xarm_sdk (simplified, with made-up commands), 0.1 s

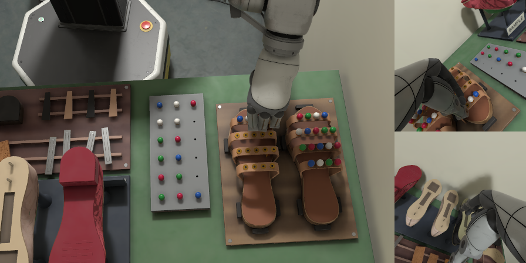R 630 56 301, 0 0 -100, 100 0 0, 104, tips 9 -10 133, 25 112 135, 7 113 135, -11 113 131. L 522 551 69, 7 -1 -100, -99 12 -7, 0, tips 18 -43 122, 19 -57 124, 7 -47 77, -11 -44 69. Base. Camera 862 483 839, -37 -5 -93, -9 100 -2
right.set_servo_cartesian([630.4, 55.7, 301.3, -179.9, 0.1, 90.0])
right.set_gripper_position(850)
right.move_thumb(8.8, -10.0, 133.1)
right.move_index(24.9, 112.2, 134.9)
right.move_middle(6.5, 112.7, 135.4)
right.move_ring(-11.4, 113.1, 131.4)
left.set_servo_cartesian([522.1, 551.3, 69.3, -175.8, 0.0, -97.0])
left.set_gripper_position(0)
left.move_thumb(18.4, -42.9, 122.2)
left.move_index(19.4, -57.3, 124.0)
left.move_middle(6.6, -46.6, 77.4)
left.move_ring(-10.7, -43.6, 69.1)
base.move(0.0, 0.0, 0.0)

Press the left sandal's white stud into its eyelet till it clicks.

right.set_servo_cartesian([630.6, 55.8, 301.2, -179.9, 0.1, 90.0])
left.set_servo_cartesian([522.5, 544.2, 64.9, -175.8, 0.0, -97.1])
left.set_gripper_position(1)
left.move_thumb(19.4, -49.9, 119.2)
left.move_index(20.4, -51.3, 120.0)
left.move_middle(6.6, -47.6, 74.4)
left.move_ring(-10.7, -44.6, 66.1)
base.move(-0.1, -0.2, 0.0)
